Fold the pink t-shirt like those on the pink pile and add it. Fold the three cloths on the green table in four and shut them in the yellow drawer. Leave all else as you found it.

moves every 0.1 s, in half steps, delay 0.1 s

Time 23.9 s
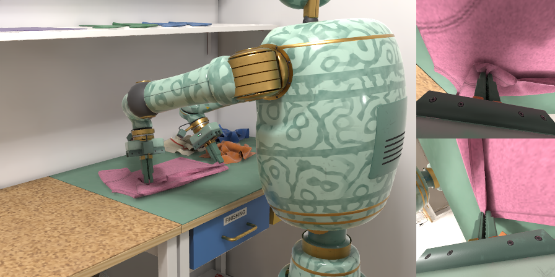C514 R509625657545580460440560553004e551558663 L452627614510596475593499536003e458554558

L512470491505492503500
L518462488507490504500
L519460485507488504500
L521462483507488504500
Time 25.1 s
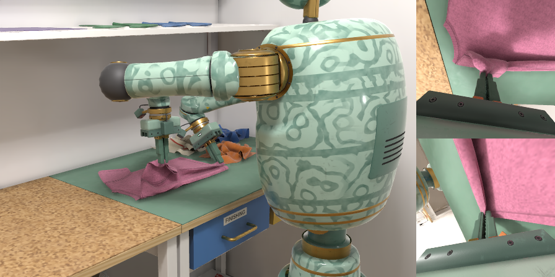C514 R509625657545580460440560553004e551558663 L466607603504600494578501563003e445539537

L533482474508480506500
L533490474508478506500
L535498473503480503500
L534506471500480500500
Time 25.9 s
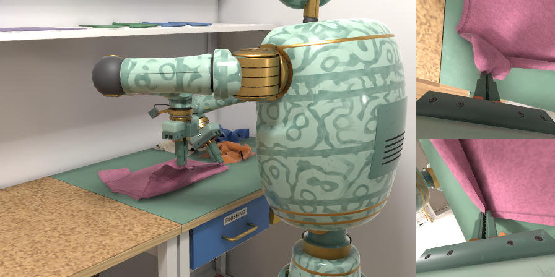C514 R509625657545580460440560553004e551558663 L479607592500600500557500582003e443536531

L523522482500488500500
L516516488500492498500
L508510492
L501504498500498500500
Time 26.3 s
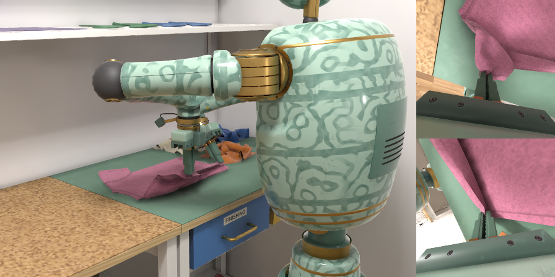C514 R509625657545580460440560553004e551558663 L484612588501600500549500587003e444540530

hold
L500498500
hold
hold
L495498503500502500500
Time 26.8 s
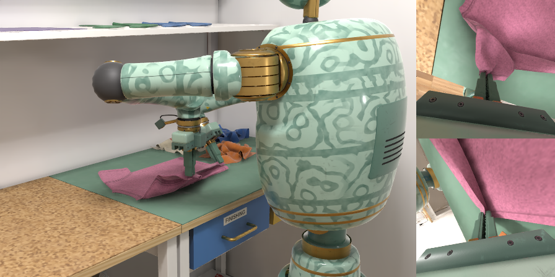C514 R509625657545580460440560553004e551558663 L484613588501600500549500587003e444540531

L488500509500506500500
L480500513498512499500
L476500518497516497500
L472502521499516496500
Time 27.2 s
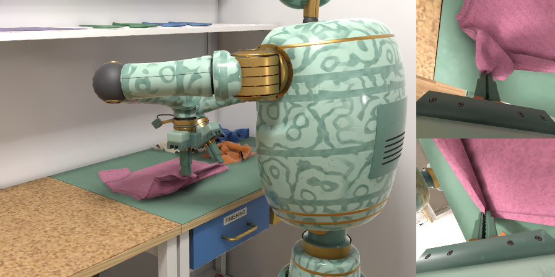C514 R509625657545580460440560553004e551558663 L480613591502600498556500583003e444540531

L472502521500516498500
L474502519498516499500
L474502521498516499500e502510510
L476504520497516497500e505514513
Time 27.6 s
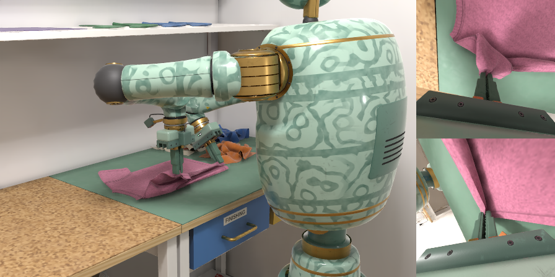C514 R509625657545580460440560553004e551558663 L474613595504600496566500576003e444542533

L474506521495516497500
L474506521493516498500
L476508520493516498500
L476510520495516497500
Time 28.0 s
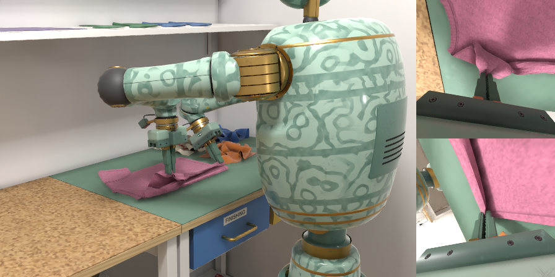C514 R509625657545580460440560553004e550558663 L468615600506599491574502567003e446543537

L476510520495516497500
L478510520495514495500
L478512520493514496500
L478514520495512497500
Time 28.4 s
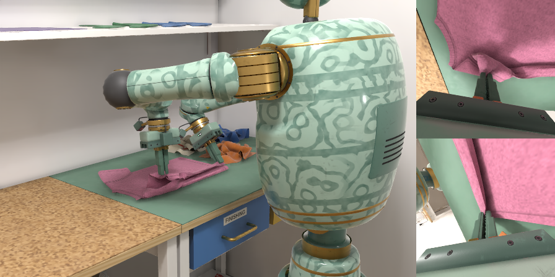C514 R509625657545580460440560553004e550558663 L463618604508599485581502558003e448546543

L477516518495510497500
L479518517495510495500
L479518517495512497500
L479518517495512497500
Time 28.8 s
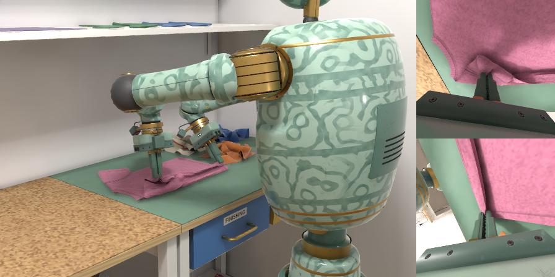C514 R509625657545580460440560553004e550558663 L458622609510598480586501551003e451549549

L481518517495510497500
L487516513497508497500
L490510509498506499500
L495506505
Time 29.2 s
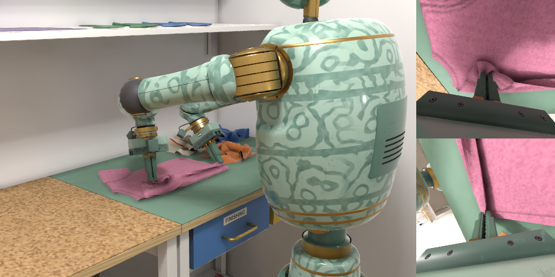C514 R509625657545580460440560553004e550558663 L455625612511597476589501546003e455552555

hold
hold
hold
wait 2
R497502503502500501510 L500498500500502500514
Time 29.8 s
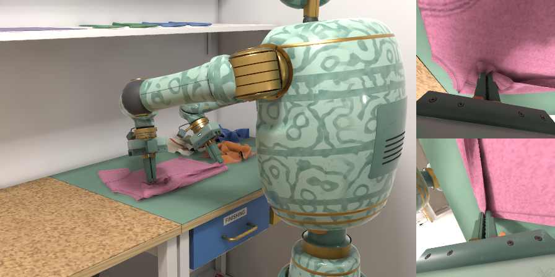C514 R509625657545580460440560553004e550558663 L454626612511597476589501546003e455552556

R492504508503500503514 L498498500502502501528
R488502511505498505500 L499498502504502501500
R485500514508498508504 L497498503507502502500
R481496517511500514500 L493496506509502504500
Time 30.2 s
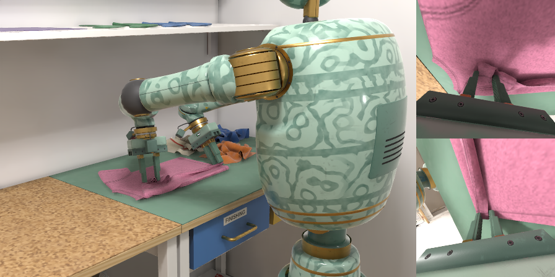C514 R506626659543582463438557554022e549558662 L454625612510597478590501544031e455552555

R479494517512500516503 L492490508511504504504
R479492517514500515500 L490486511513504503500
R481492515514500515500 L488486511513504503500
R486490511514500517500 L492486508514504505500
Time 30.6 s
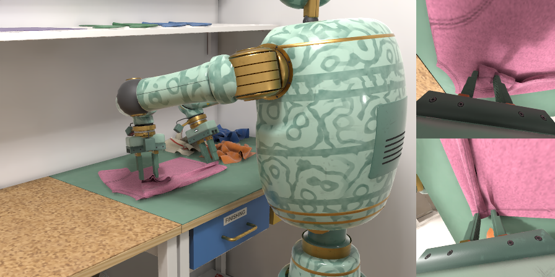C514 R501625663532591472432542559025e552556665 L451623615507599488591499542035e453551551

R490486509514500517500 L495486505514504507500
R492482508512500516500 L495484505514504507500
R491478506512500516503 L493480506514502507500
R491478506512500516500 L493478506514502507500
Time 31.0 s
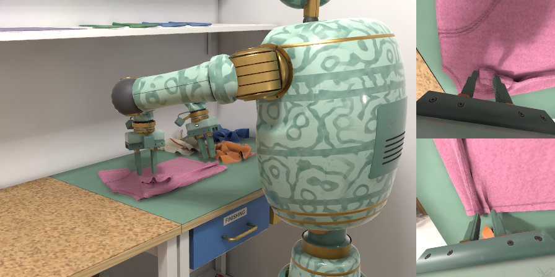C514 R499621665521596482427527563027e558553671 L450620616501600498592499539035e450550546

R493476506511500514500 L495478505514504507500
R493474506511500512500 L496478507514504505500
R493474506511500512500 L495478505511502504500
R493476504509500512500 L495478505509502504500
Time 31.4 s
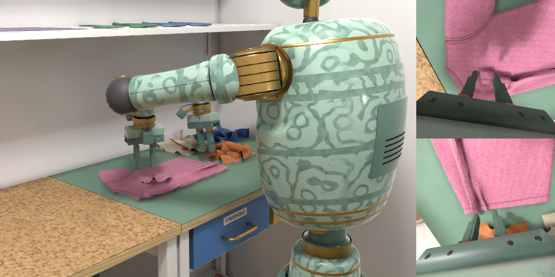C514 R497616666511599491425515565028e563550674 L449615618497600508593500537035e448549542

R495476503509502510500 L495480505510502506500
R497478503508500508500 L497484505509502504500
R497484503506500507500 L496488501507502502500
L498494500
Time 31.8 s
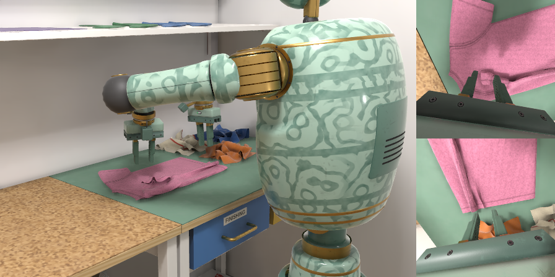C514 R496612667504600496425506566028e565548676 L448612618494599514594500535035e447548539

hold
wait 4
L502498500
hold
hold
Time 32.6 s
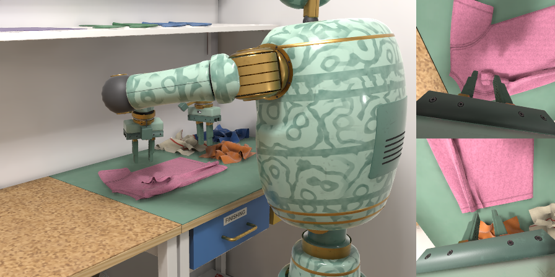C514 R496612667504600496425506566028e565548676 L448611619494599514594500535035e447547539

hold
B501500500
B505500500
B510500500
B514500500
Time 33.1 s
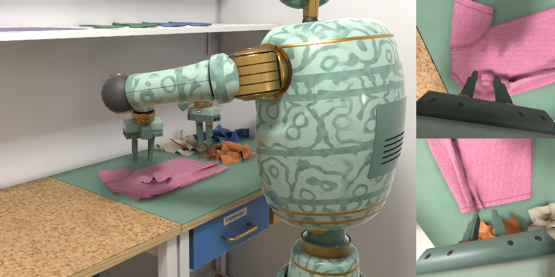C514 R495611668504600496425505566028e564548677 L446611620494599515594500535035e445547540

B517500500
B518500499
B518500499
B516500500
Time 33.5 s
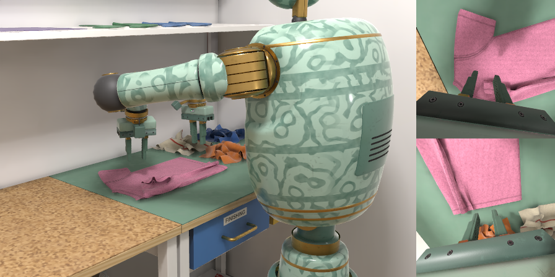C514 R489612673504600496425506566028e558548682 L441611625494599514594500535035e439547546

B513500500
L501498498 B509500500
hold
hold
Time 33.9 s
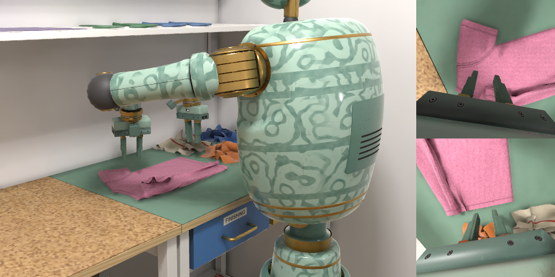C514 R486612676504600496425506566028e555548685 L437611628494599514594500535035e436547548

hold
R500500500500506502500 L499500502
R497502503499514504500 L493502506502500501500
R493502504500520508500 L490502509505500503500
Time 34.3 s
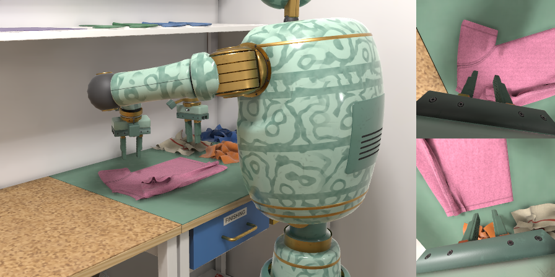C514 R486612676503600496427505568028e555548685 L437611628494599515594500535035e436548548

R493502504500526510500 L488502511507502502500
R493504504501528512500 L489504513507502502500
R491504506501528512500 L487504513507500502497
R491502506500530510500 L486504511507500502497
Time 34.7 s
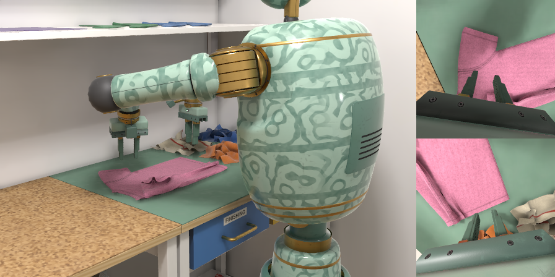C514 R484613677495600497441500581028e558549686 L435612631493598519594500534035e437549548

R491502504500530510500 L486504511507502502500
R491504504501528512500 L486504511507502502500
R491504504501528512500 L487504513509500502500
R493504506501530512500 L487502513509500502500
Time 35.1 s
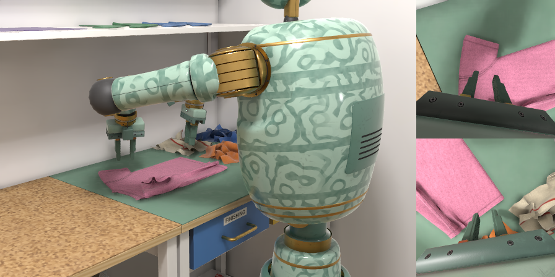C514 R482614678486599499461495592028e560550687 L431614634491597524594500534032e437551549

R493502506500528510500 L486502511507500502500
R491502504500528510500 L487504513507500502500
R491504504501528512500 L487504513507502502500
R491504504501530512500 L487504513507502502500
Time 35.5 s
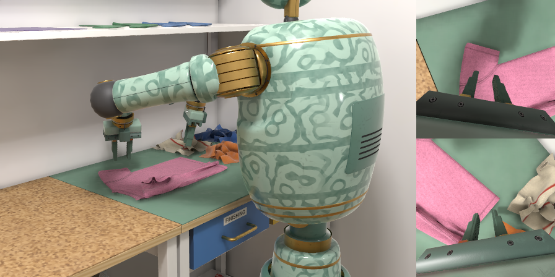C514 R480615680477597504485492599028e563551688 L428615637490595530594499533032e438553549

R491504504501530512500 L488504511507500504500
R491504504500528510500 L489504513507500504500
R493504506500528510500 L487502513507500502497
R493502506501528512500 L487502513507502502497
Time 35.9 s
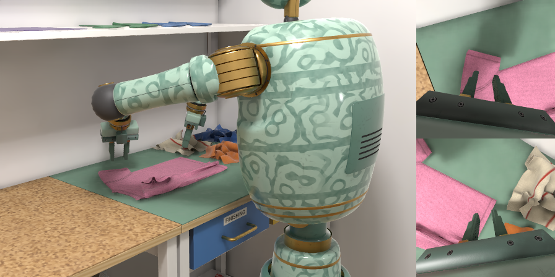C514 R478616681471595510508492599028e564553687 L425616640488593535594500533029e439554550

R491504504501528512500 L486504511507502502500
R491504504500528510500 L486504511507500502500
R491504504500530510500 L487504513507500502500
R493502504501530512500 L487504513507500502500
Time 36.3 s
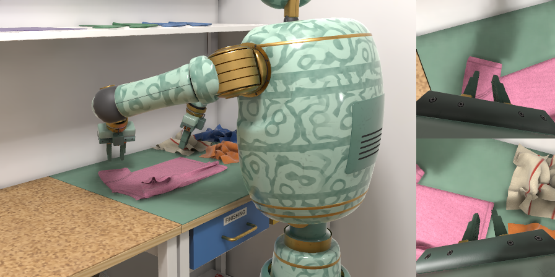C514 R475617682466593517530493595028e564555687 L422617643487591539595500532029e439556551

R493502504501528512500 L489504513507500502500
R491504504501528512500 L486502511507502502500
R491504504500528510500 L486502511507502502500
R491504504500528510500 L487504513509500502500
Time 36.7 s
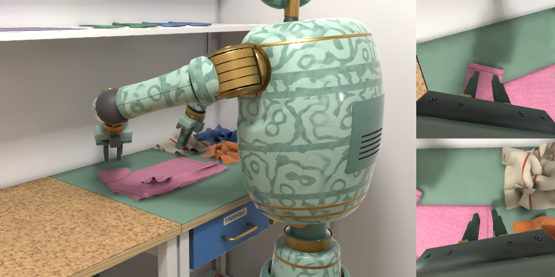C514 R474618683463590524548496587028e563556686 L419618646486589543595500531029e440557551

R491502506501528512500e490504494 L489504513507500502500
R495502503502522510500 L490502509505500503500
R496500501501516506500 L493500506505500503500
R498500500 L497500503
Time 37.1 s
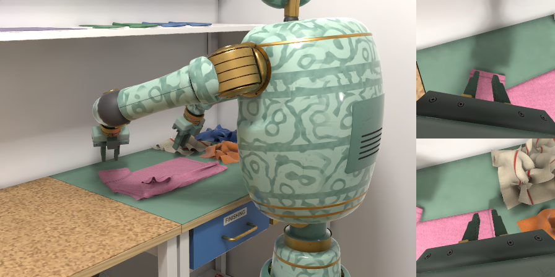C514 R472619684462587532565500576028e561558685 L416619648484587547595500531029e441559552

hold
R502500500500500500500
hold
L500500500
R500504500 L498504500
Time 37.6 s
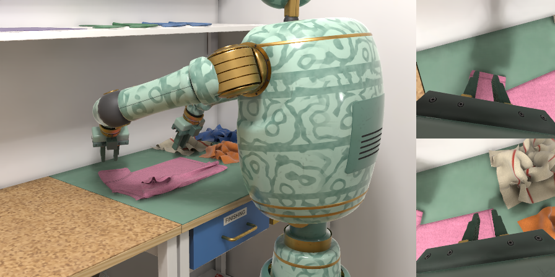C514 R472619684462587533566500575028e561558685 L416619648484586548595500531029e441559553

R499510502 L497510503
R499518502 L493518504
R497522503 L489522505
R497524503 L489524505500498500500
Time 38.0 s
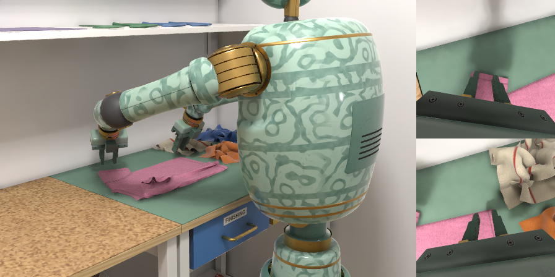C514 R471622685463587533566500575028e561559684 L415622649484586548595500531029e442560554

R497524503 L491524504
R499520502 L490520502
R499512502 L494512501
R500506502 L498504500
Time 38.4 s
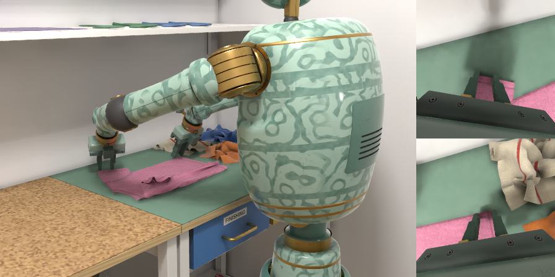C514 R470627686462587533566500575028e560562682 L412627650484587548595500532029e445562558

L498500500
L500500500500500500497
R500498498 L502498500500500498509
L502498500
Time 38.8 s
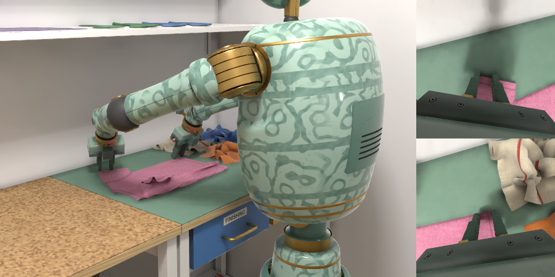C514 R470627686462587533566500575028e560562682 L412627650485587547595500532028e445563558

hold
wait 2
R502500500 L500500500
R502502500 L500504500
R500504500 L501506498
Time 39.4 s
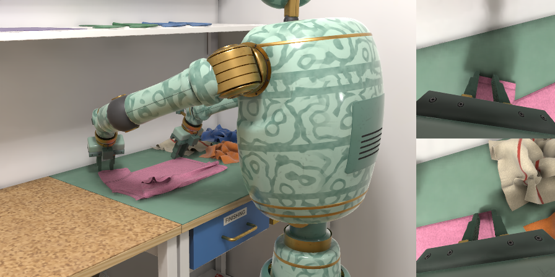C514 R470628686462587533566500575028e560562682 L412628651485587547595499532028e446563559

R500506500 L501506498
R502506500 L500506498
R502506500 L500508500
R500506500
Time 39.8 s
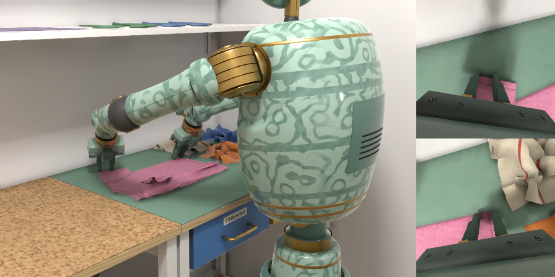C514 R470628686462586533566500575027e560563682 L412628651485587548595499532028e446563559

hold
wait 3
R500506498500502500496 L502506500500500500495
hold
R499506496498500499495 L504506499500500500492
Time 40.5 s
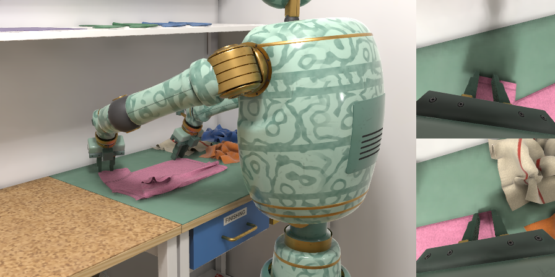C514 R470628686462586534566500575024e559563682 L412628651484586548595500532026e446563558

R497506495 L504506499
R497506495500500500495 L504506501498500499496
R497506495500500500500 L504508501
R497506495498500499496 L504508501500500500495
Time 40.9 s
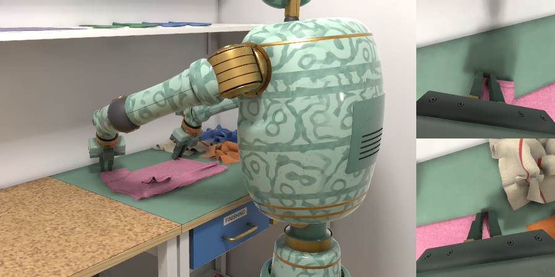C514 R470628685462586534566500575014e559563681 L413628651484587548595500532015e446563559

R497506495 L506506501500500500500
R497506495500498500497 L506506501498500499497
L504508501
R499506496500500500495 L504508501
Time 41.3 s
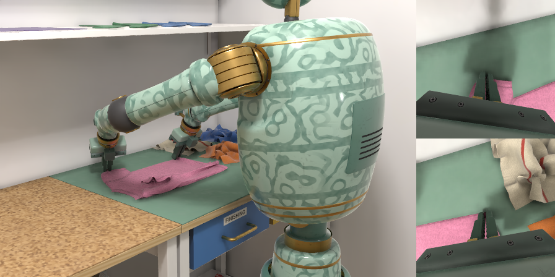C514 R469628684462586534566500575006e558563681 L414628651484587547595500532004e446563559

L504506499500500500500
hold
L502508500
hold
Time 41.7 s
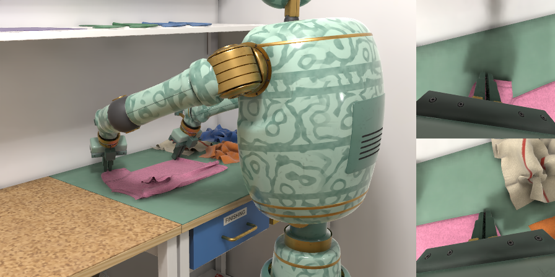C514 R469628684462586534566500575003e558564681 L414628651484586548595500532004e446563558

hold
R500506500498500499500
hold
hold
L502506500
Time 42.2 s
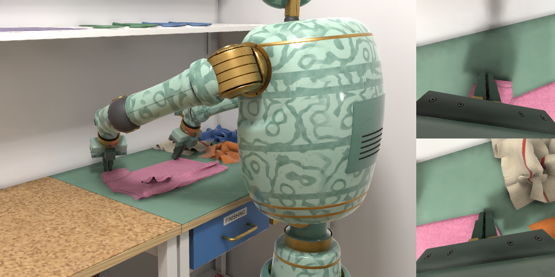C514 R469628684462586533566500575003e558563681 L414628651484586548595500532004e446563558

hold
L502508500
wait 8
L502506500
hold
L500508500
hold
hold
hold
hold
hold
L502506500
hold
L500508500
hold
hold
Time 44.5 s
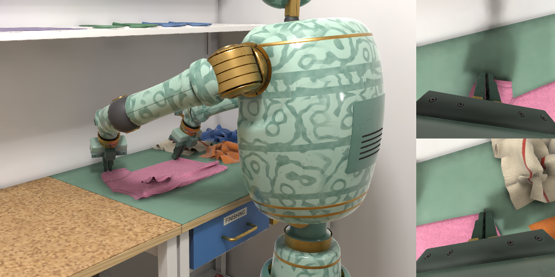C514 R469628684462586533566500575003e558563681 L414628651484586548595500532004e446563558

hold
hold
hold
hold
hold
L502506500
hold
L500508500
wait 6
L500506500
hold
hold
L500508500
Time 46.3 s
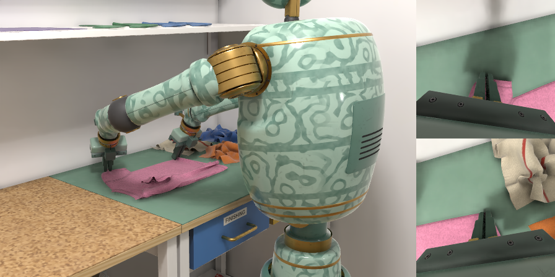C514 R469628684462586533566500575003e558563681 L414628651484586548595500532004e446563558

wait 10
R501504498 L503500497
R503500497500500500500 L508492492500496500500
R505496495 L513482487500492500500
R509490494 L516472482500492500500
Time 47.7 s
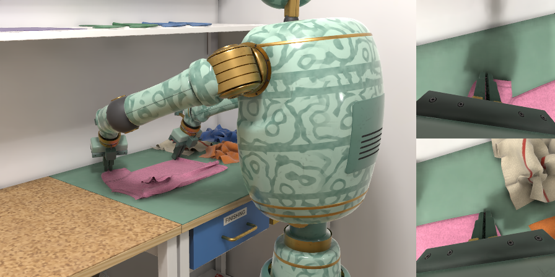C514 R469628684462586533566500575003e558563681 L415627650483586547594500534004e444563555

R510486491500500502500 L518470481500492500500
R510486491 L520470481498492500500
R511488493502500501500 L520472481498490500500
R511488493 L520474479500486500500
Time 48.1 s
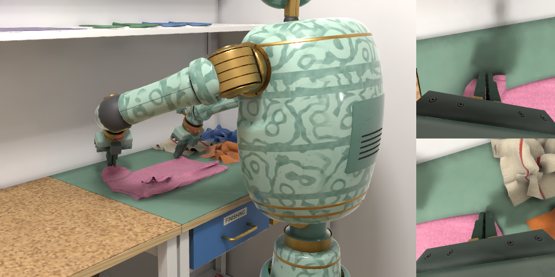C514 R471626682461586533566500575003e560563682 L418621646480587546592500539004e441561551

R510488491502500501500 L522476478500486500500
R510486491503500503500 L522476478500484500500
R510486491503500503500 L522476478500484500500
R511488493503500503500 L522476478500484500500
